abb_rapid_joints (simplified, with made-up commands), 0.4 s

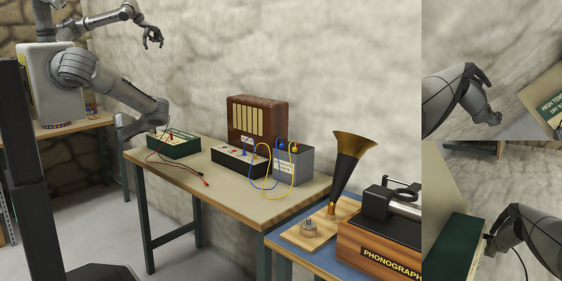R joints 61 -3 -104 79 -18 -72 41, 548 253 96, 87 -20 -46, 25 97 6, 2, tips 17 36 122, 19 61 123, 7 48 68, -11 47 60. L joints 90 86 -65 112 84 -76 51, 645 361 528, 0 0 -100, -100 0 0, 44, tips 12 -9 132, 16 -90 131, 7 -47 81, -11 -43 71. Torso joints 810. Base. Camera -184 -1406 610, 52 79 -31, 82 -56 -5
T_ROB_R: MoveAbsJ [60.9,-2.7,-103.9,78.9,-17.6,-72.2,40.9], v10, fine, tool0;
T_ROB_R: g_MoveTo 2.4;
T_ROB_R: Set_thumb [17.3,36.4,122.4];
T_ROB_R: Set_index [19.1,61.5,123.0];
T_ROB_R: Set_middle [7.4,48.4,67.6];
T_ROB_R: Set_ring [-11.1,47.2,60.0];
T_ROB_L: MoveAbsJ [90.2,85.7,-65.2,112.5,83.9,-75.9,50.6], v10, fine, tool0;
T_ROB_L: g_MoveTo 43.8;
T_ROB_L: Set_thumb [11.8,-8.5,132.4];
T_ROB_L: Set_index [16.2,-89.7,131.3];
T_ROB_L: Set_middle [6.7,-47.3,80.6];
T_ROB_L: Set_ring [-10.6,-43.1,71.4];
Set_torso [810.3];
Set_base [0.0,0.0,0.0];

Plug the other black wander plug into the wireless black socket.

T_ROB_R: MoveAbsJ [58.9,1.0,-100.2,89.3,-17.6,-78.8,41.4], v150, fine, tool0;
T_ROB_R: g_MoveTo 20.9;
T_ROB_R: Set_thumb [15.1,24.0,122.3];
T_ROB_R: Set_index [16.9,76.3,123.4];
T_ROB_R: Set_middle [6.9,46.5,77.6];
T_ROB_R: Set_ring [-11.0,43.7,69.0];
T_ROB_L: MoveAbsJ [89.4,85.7,-65.2,114.4,83.3,-75.1,52.8], v30, fine, tool0;
T_ROB_L: g_MoveTo 21.5;
T_ROB_L: Set_thumb [15.4,-24.4,122.3];
T_ROB_L: Set_index [17.8,-73.9,123.3];
T_ROB_L: Set_middle [7.0,-47.4,81.3];
T_ROB_L: Set_ring [-10.6,-43.1,71.3];
Set_base [-0.1,-0.1,0.0];
